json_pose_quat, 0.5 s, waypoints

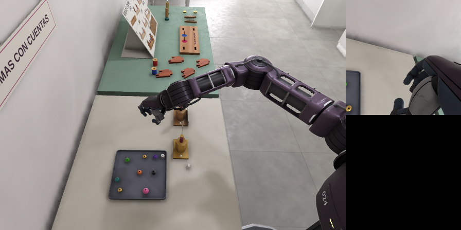R 627 -265 192, 8 3 -100, 86 -51 5, 16, tips 14 20 91, 14 59 91, 5 37 63, -8 34 56, -17 33 50. Base. Camera 481 272 832, 8 -66 -74, -99 -15 3
{"arm": {"position": [0.627, -0.265, 0.192], "rotation": [0.005, 0.867, 0.497, 0.044], "gripper": 0.016, "thumb": [0.014, 0.020, 0.091], "index": [0.014, 0.059, 0.091], "middle": [0.005, 0.037, 0.063], "ring": [-0.008, 0.034, 0.056], "little": [-0.017, 0.033, 0.050]}, "base": [0.000, 0.000, 0.000]}

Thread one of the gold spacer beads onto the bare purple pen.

{"arm": {"position": [0.639, -0.210, 0.022], "rotation": [0.002, 0.844, 0.534, 0.044], "thumb": [0.014, 0.019, 0.091], "index": [0.013, 0.059, 0.092], "middle": [0.005, 0.036, 0.063], "little": [-0.018, 0.033, 0.050]}}
